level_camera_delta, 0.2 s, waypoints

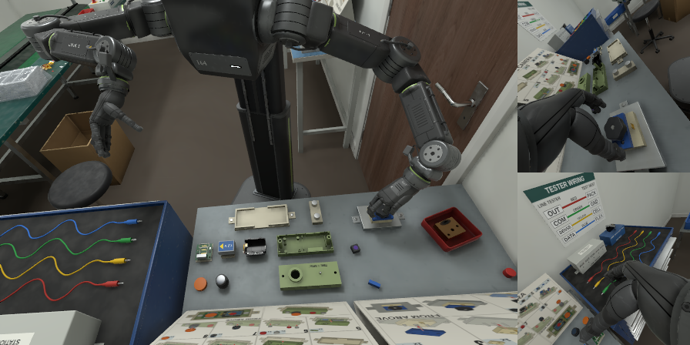R -366 373 450, 50 58 -65, -86 24 -44, 81, tips 13 -10 103, 18 89 104, 3 90 105, -11 90 102, -24 88 86. L 272 686 419, 0 100 -1, 94 0 35, 71, tips 13 2 105, 20 -81 106, 5 -81 106, -8 -34 53, -18 -33 48. Base. Camera 1563, -10 76 65, 99 13 0

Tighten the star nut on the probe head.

R500500500500500500500 L476456502500493500499t500500500i500501500m499501500r500500502l501500501
